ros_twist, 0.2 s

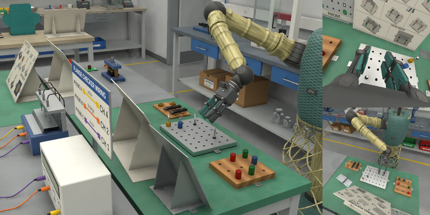R 809 -34 137, 76 -4 -65, -6 -100 -2, 40. Camera 1744 1141 753, -48 -80 -37, -86 51 1

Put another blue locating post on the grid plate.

twist: {linear: {x: -0.047, y: 0.241, z: 0.002}, angular: {x: 0.00, y: 0.00, z: 0.00}}
gripper: {position: 0.040}
